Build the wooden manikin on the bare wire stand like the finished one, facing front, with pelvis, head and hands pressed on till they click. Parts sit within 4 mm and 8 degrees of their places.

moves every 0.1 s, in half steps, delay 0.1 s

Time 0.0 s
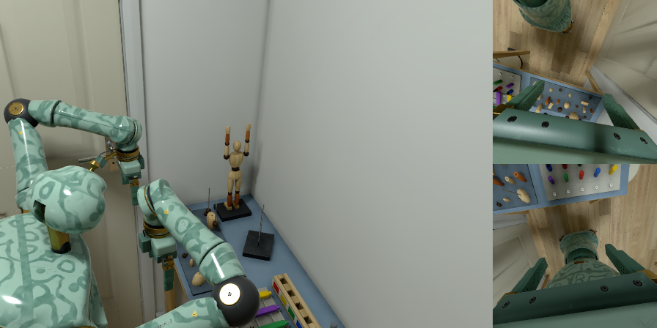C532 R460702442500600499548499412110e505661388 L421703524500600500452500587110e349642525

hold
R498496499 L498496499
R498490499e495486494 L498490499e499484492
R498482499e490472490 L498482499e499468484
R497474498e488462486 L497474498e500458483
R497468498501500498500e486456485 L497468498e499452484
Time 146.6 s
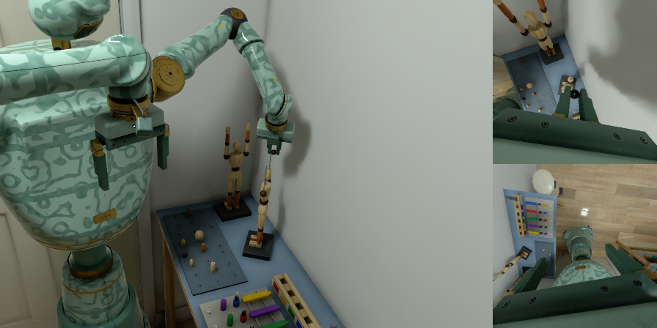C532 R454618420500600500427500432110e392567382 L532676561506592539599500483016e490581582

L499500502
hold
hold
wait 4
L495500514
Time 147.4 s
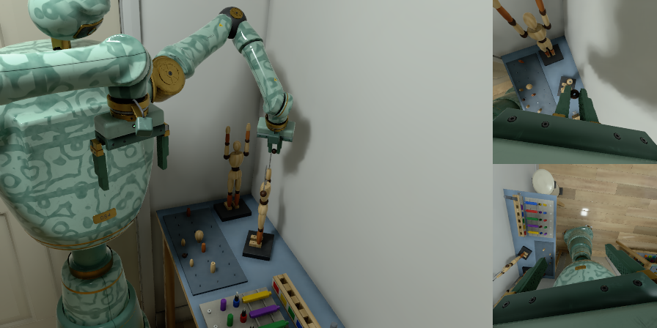C532 R454618419500600500427500432110e392567382 L532676561506592539599500483016e490581582

L492502529
L492504529
L492508521
L495510511
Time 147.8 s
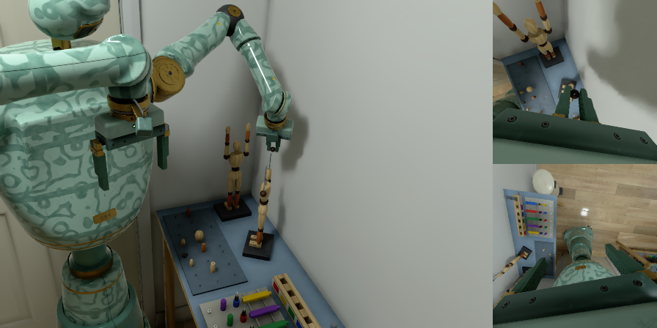C532 R454618420500600500427500432110e392567382 L531677566506592539599500483016e488579583

L498510503
L500512500
L500514500
L500510500
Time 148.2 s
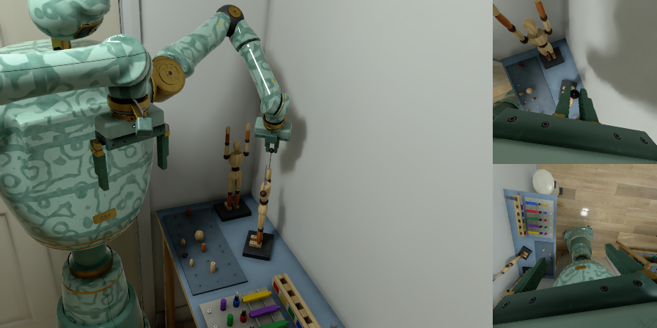C532 R454618419500600500427500432110e392567382 L530680567506592539599500483016e489580583

hold
L498500499
hold
L500502500
L500512500
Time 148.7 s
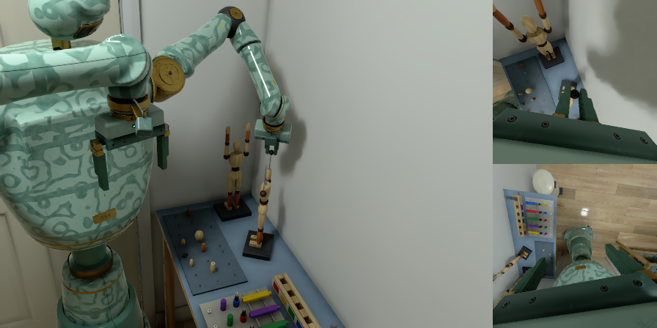C532 R454618419500600500427500432110e392567382 L530681567506592539599500483016e489581583

L500526500
L500546500
L500562500
L500554500
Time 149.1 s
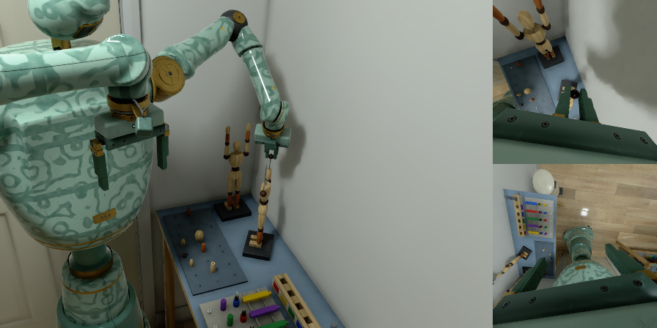C532 R454618419500600500427500432110e392567382 L530688567506592539599500483016e494586582

L498532499500502500510
L498514499500500500507
hold
L500500500
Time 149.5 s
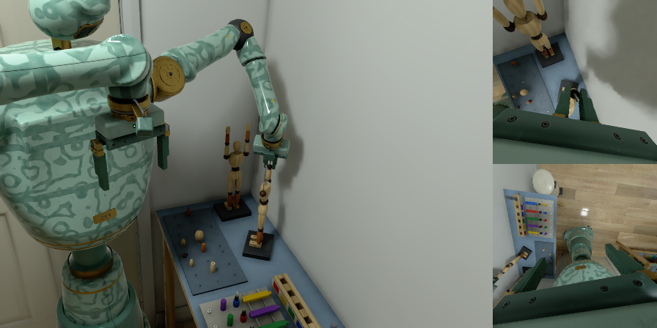C532 R454618419500600500427500432110e392567382 L530695567506592539599500483016e496589581

hold
hold
hold
hold
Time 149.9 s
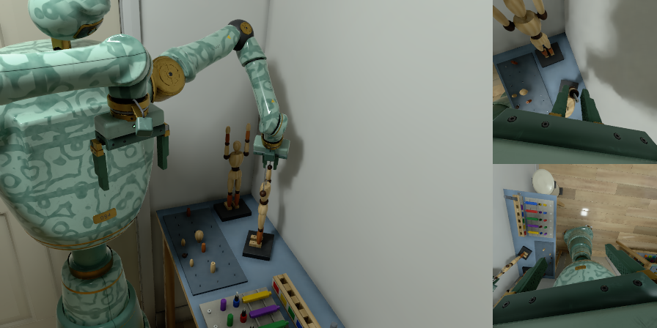C532 R454618419500600500427500432110e392567382 L530695567506592539599500483023e496589581

hold
L500486500
L499468502e484484508
L497442500e467466516
L496420499
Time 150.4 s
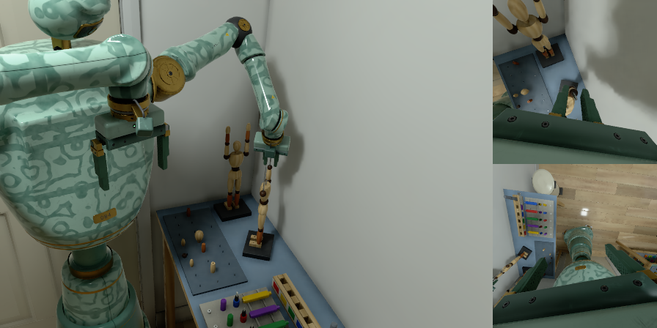C532 R454618420499600500427500432110e392566382 L530688567506592539599500483023e492585583

L490420493500496500500
L482434484500492500507
L466472471500482500500
L451508458500472500500
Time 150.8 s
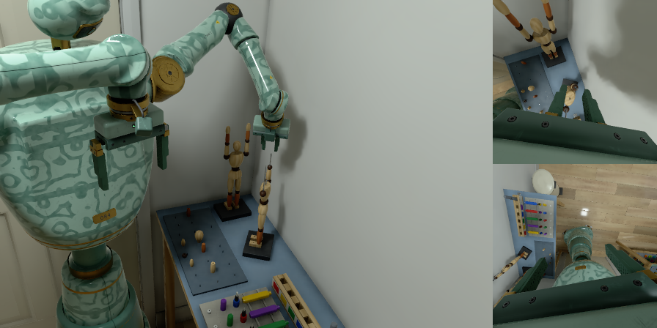C532 R454618419500600500427500432110e392567382 L526675563504592539600499490030e487577583

L442538447500466503500
L438556442500466503500e549550486
L436564438500466500500
L438564439500466500500
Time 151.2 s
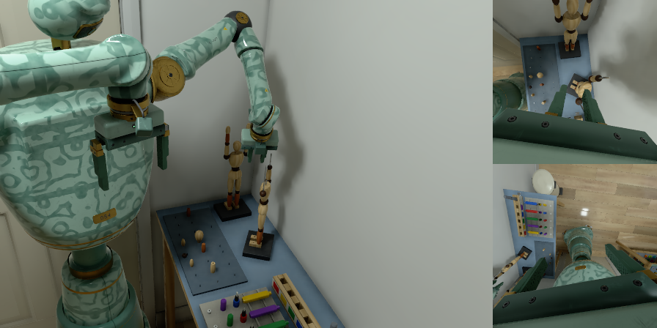C532 R454618419500600500427500432110e392567382 L514686551494592539599500515030e497586579

L441564438499468502500
L442568437499470502500
L445568439500472500500
L446568437500474500500
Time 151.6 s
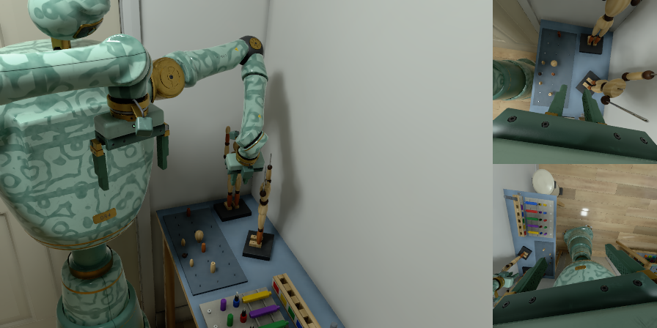C532 R454618419500600500427500432110e392567382 L501701538486592537593500536030e506605574

L451570438498476499500
L456574442498478499500
L460582449500482500500
L465590456500484500500
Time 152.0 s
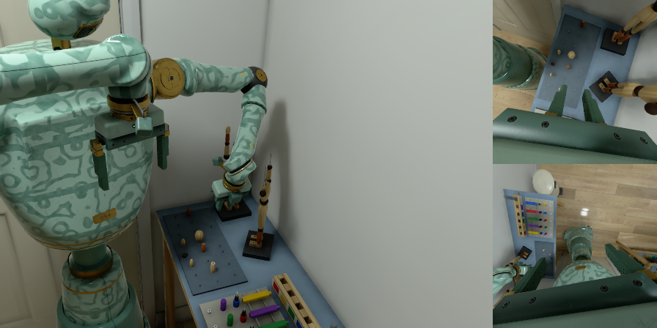C532 R454618419500600500427500432110e392567382 L491717526480592534586500551030e509626566

L474596464498488499500
L481598472497490500500e491572461
L485602480497494500500
L490600486498496499500
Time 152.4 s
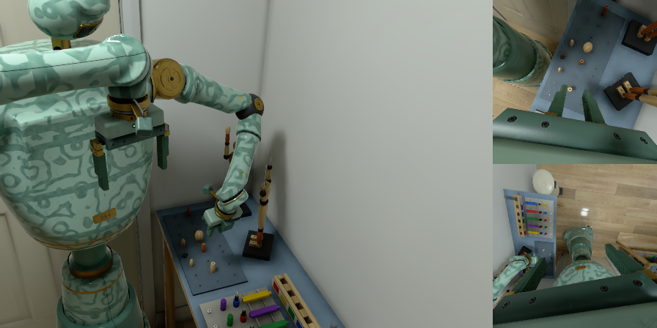C532 R454618419500600500427500432110e392566382 L487739520477592533582500557030e507643558

L494596491
L496590495498498499500
L500564497
L500540500
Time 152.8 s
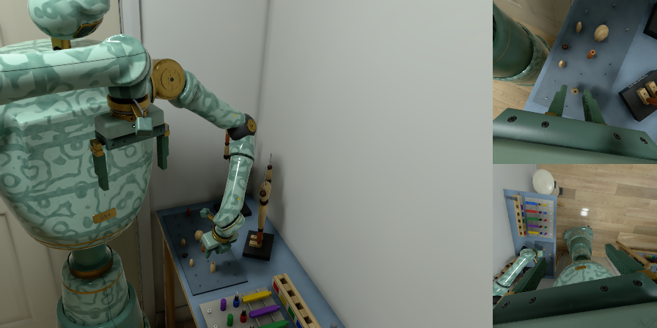C532 R454618419500600500427500432110e392567381 L486757519477592532581500558030e502655551

L501518498
hold
hold
hold
hold
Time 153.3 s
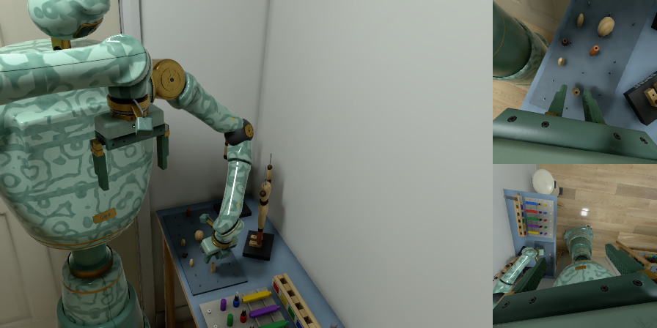C532 R454618419500600500427500432110e392567381 L486760519477592532581500558030e501656550

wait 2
L502514504
L505530506
L505544506
L503552502
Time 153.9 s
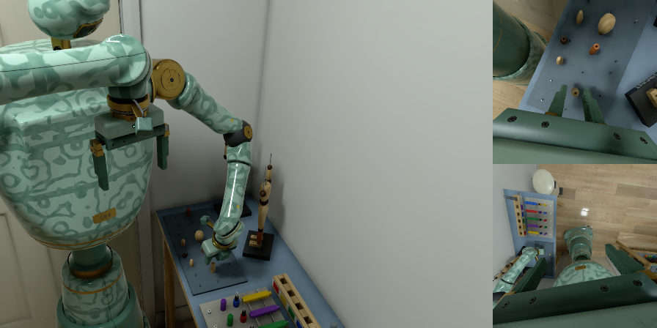C532 R454618419500600500427500432110e392567381 L487764520477592532581500558030e500659548

L502544501
L500530500
hold
L500504500
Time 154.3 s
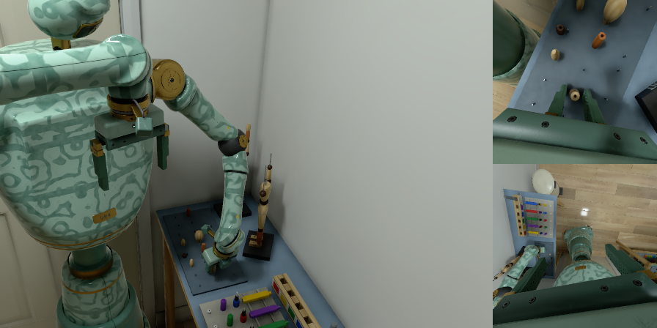C532 R454618419500600500427500432110e392567381 L487772520477592532581500558030e497663545

hold
L500500500500500500470
hold
hold
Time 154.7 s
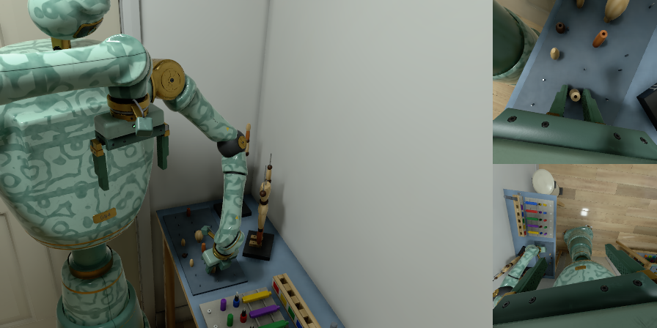C532 R454618419500600500427500432110e392567381 L487773520477592532581500558017e497663545

hold
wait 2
L500486500
L502468501
L508444506500504500500
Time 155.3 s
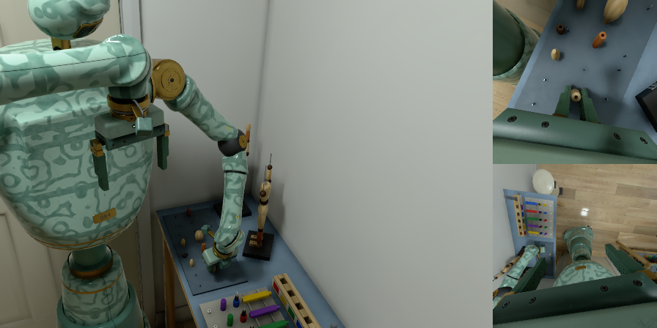C532 R454618419500600500427500432110e392567381 L487769520477592532581500558016e498661547

L518422513500508500500
L530410519500512500500
L538404522502516501500
L541402525502518501500
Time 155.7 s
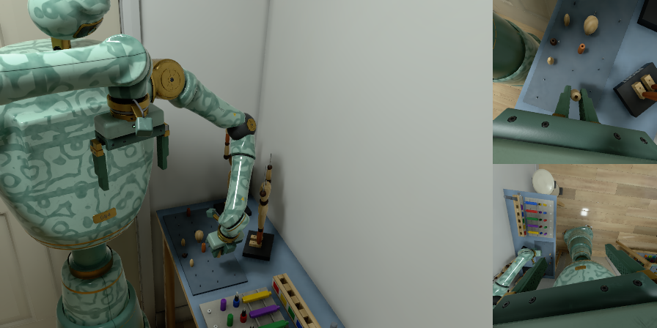C532 R454618419500600500427500432110e392567381 L493751523481592533586500551016e505649555

L543404526502520501500
L544406524502520501500
L544404524502522501500
L546402525502524501500
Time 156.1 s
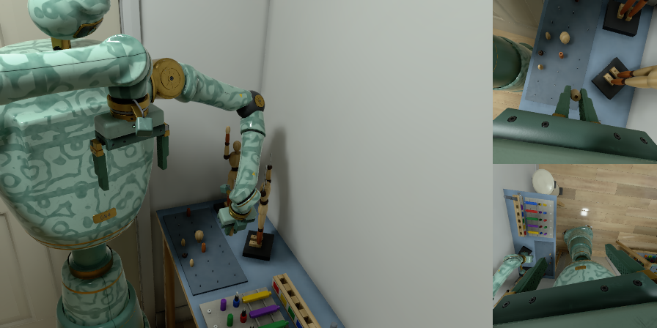C532 R454618419500600500427500432110e392567381 L503731528486592536593500538016e509633563

L544404524500524500500
L544404524500524500500
L544404524502526501500
L545402522503528500500
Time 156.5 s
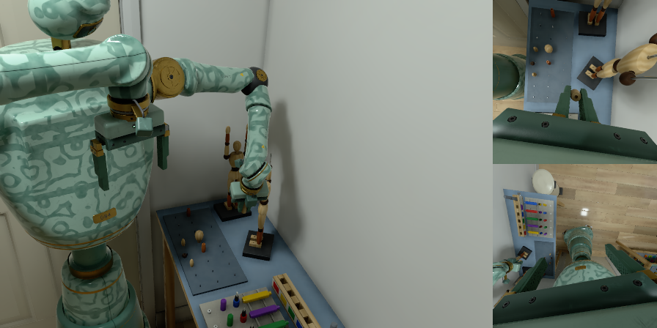C532 R454618419499600500427500432110e392567381 L512711533492592538598500520016e509617569

L545402522501528498500
L545404522500528500500
L545404520502530501500
L543408519502530501500
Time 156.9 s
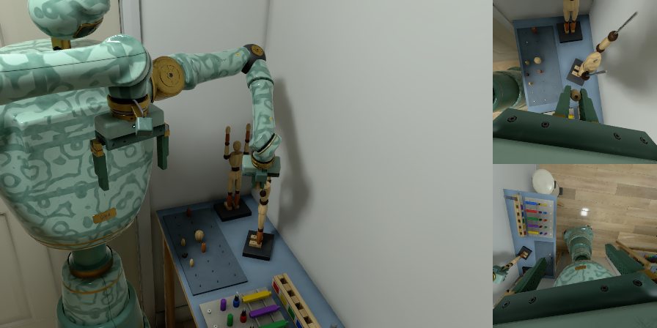C532 R454618419500600500427500432110e392567382 L522690537500592539600500500016e505601575

L539414518500526500500
L530436514500520500500
L519460511500512500500e484484508
L511482505500506500500
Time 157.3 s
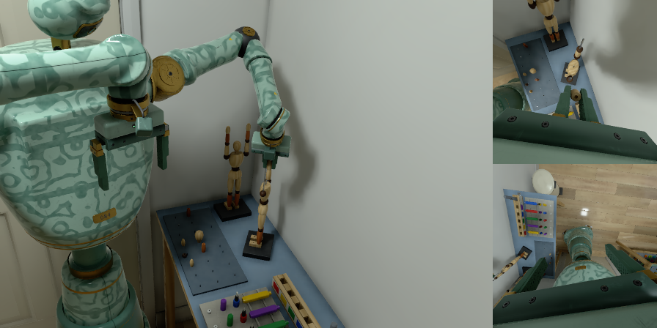C532 R454618419500600500427500432110e392567382 L528676540506592538599500485016e500593578

L503494502
hold
hold
hold
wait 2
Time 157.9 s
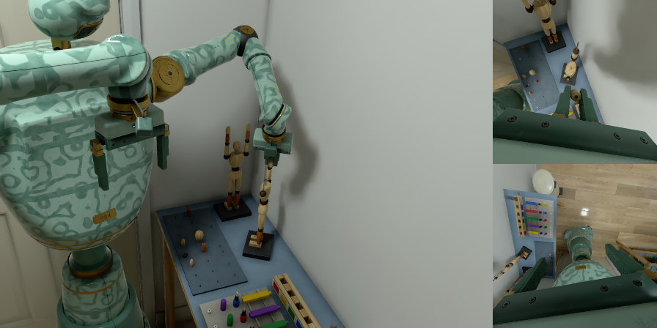C532 R454618419500600500427500432110e392567382 L529676540506592538599500484016e500593578

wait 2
L491502516
L485504531
L482506532
L485506524
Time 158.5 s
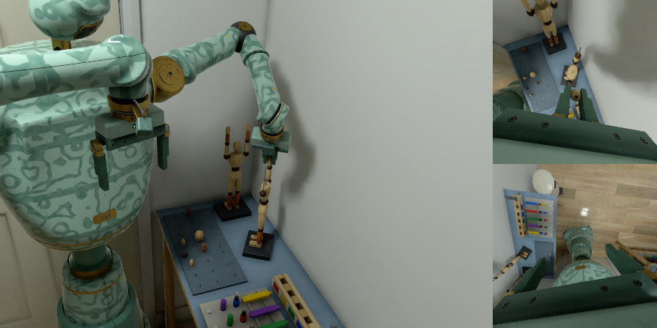C532 R454618420500600500427500432110e392567382 L526677545506592538599500484016e497589580

L494508513
L500510503
L500514500
L500516500
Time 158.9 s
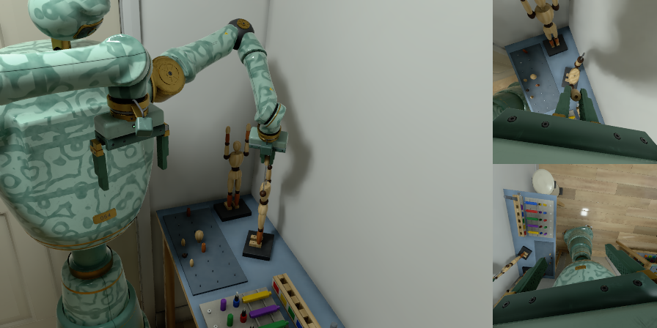C532 R454618419500600500427500432110e392567382 L526679546506592538599500484016e497589580

hold
L500502500
hold
hold
L500512500
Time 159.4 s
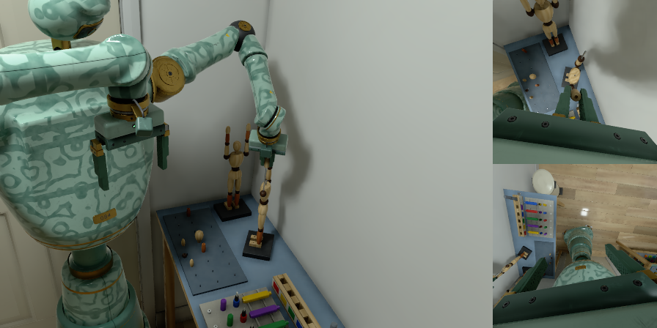C532 R454618419500600500427500432110e392567382 L526680546506592538599500484016e497589580

L500530500
L500554500
L501574498
L501580498
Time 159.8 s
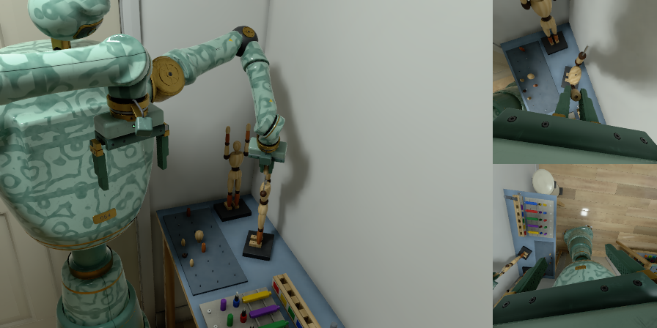C532 R454618419500600500427500432110e392567382 L526691546506592539599500484016e501596578

L501578498
L501556498
L501534498501500498510
L500516500500500500506
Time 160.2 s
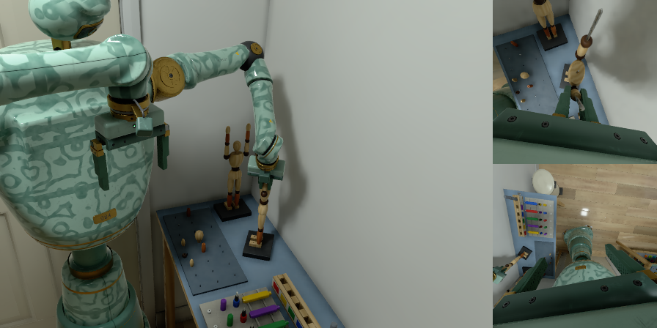C532 R454618419500600500427500432110e392567382 L526704546506592539599500484026e505604575

hold
hold
hold
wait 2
L498484499
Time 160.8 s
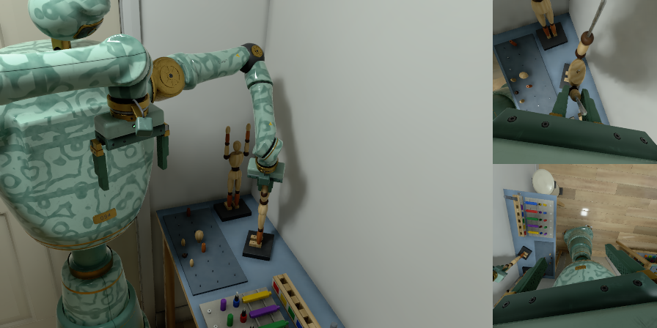C532 R454618419500600500427500432110e392567382 L526705546506592539599500484022e505604575

L498466499
L498448499
L496444495
L489468475501502498500
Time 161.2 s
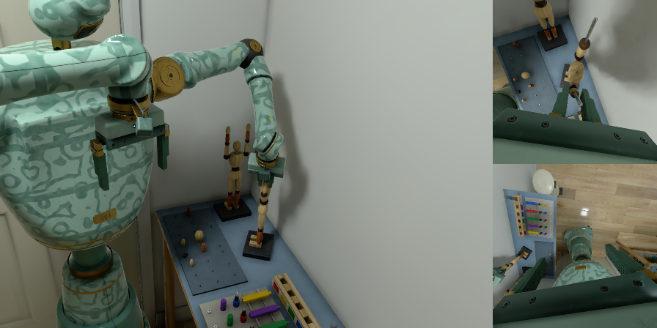C532 R454618419499600500427500432110e392567382 L526697546506592539599500484022e503598577

L478502452501504498504
L461540441500510500500
L447564443500514500500
L437576450500516500500
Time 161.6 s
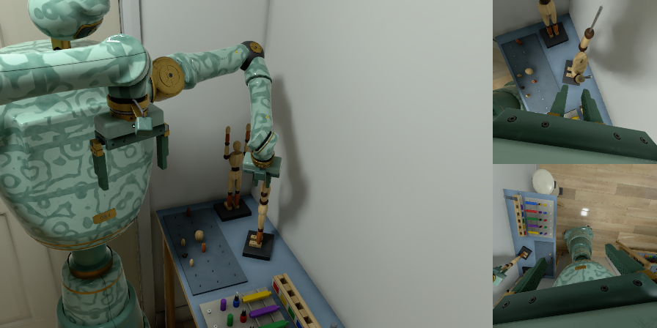C532 R454618419499600500427500432110e392567382 L519702534509592538597500477026e508609572

L432580457500516500500
L429580462500518500500e512584462
L427580468500518500500
L427578475498518499500
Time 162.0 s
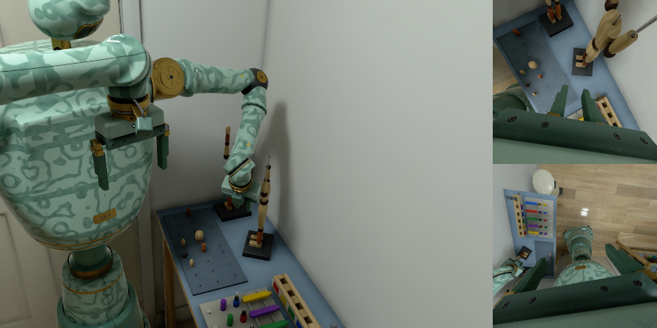C532 R454618420500600500427500432110e392566382 L506717527513592537594500467026e510628564

L420578485499520502500
L417574495499520502500
L415570506500518500500
L412566516498518499500
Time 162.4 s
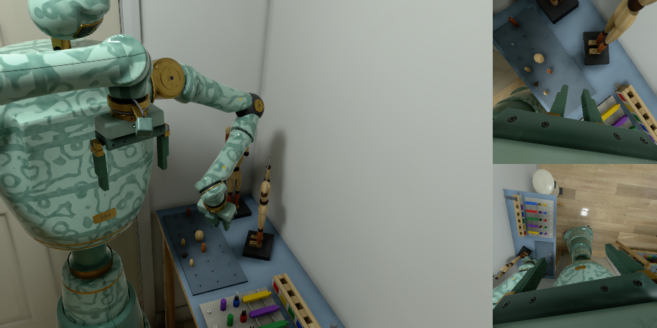C532 R454618419500600500427500432110e392567382 L489733525518592535589500453026e506645558

L414564525498518499500
L413562529500516500500
L415562530500516500500
L428570529499514502500
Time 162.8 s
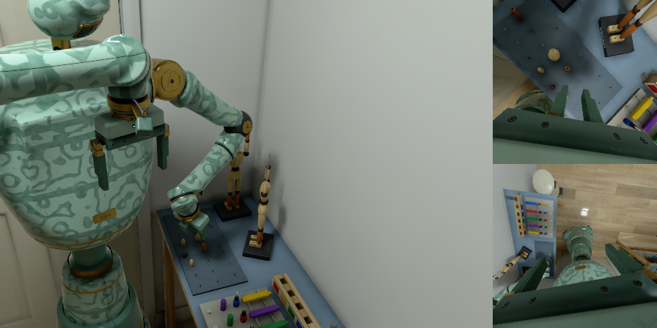C532 R454618419500600500427500432110e392567382 L470747530523592532582500443026e496658557

L449574527499512502500
L473560520
L492540511500502500500
L500520503
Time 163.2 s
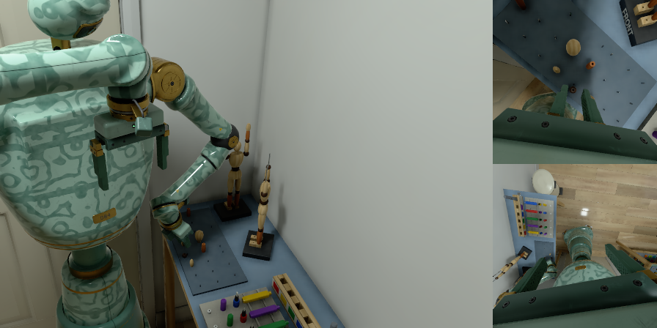C532 R454618419500600500427500432110e392567381 L461761535525592530577500437026e489665554

L502506501
hold
hold
hold
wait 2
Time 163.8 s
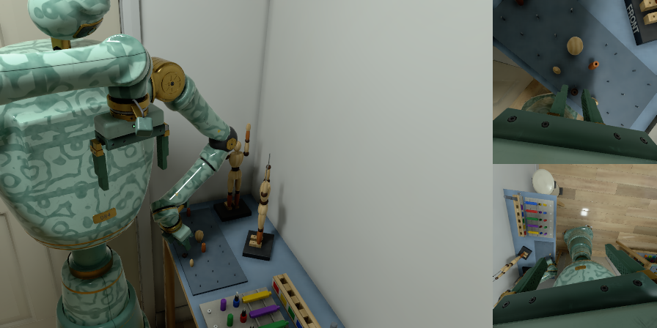C532 R454618419500600500427500432110e392567381 L461763536525592530577500437026e489665554

L501510498
L503522495
L502534497e495514479
L501538498
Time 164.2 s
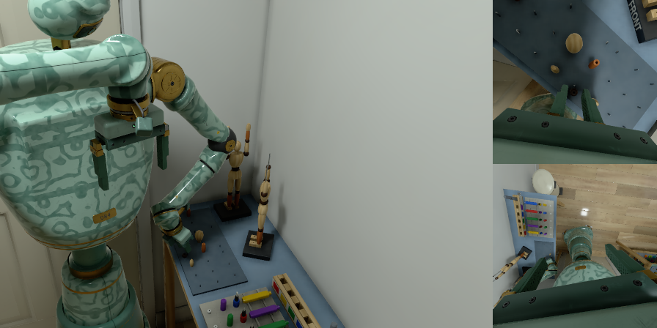C532 R454618419500600500427500432110e392567382 L462767535525592530577500437026e488667552

L500534500
L500524500
hold
L500502500
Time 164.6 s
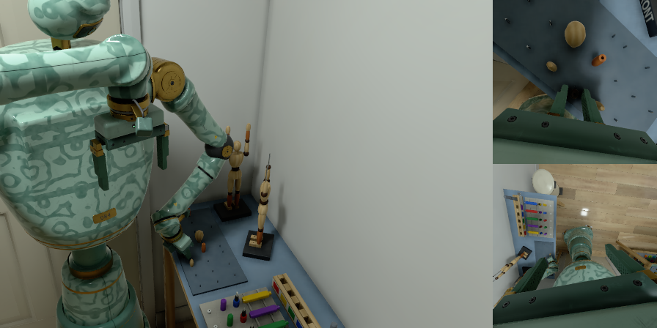C532 R454618419500600500427500432110e392567381 L462773535525592530577500437026e487669549

hold
L500500500500500500474
hold
hold
L500500500
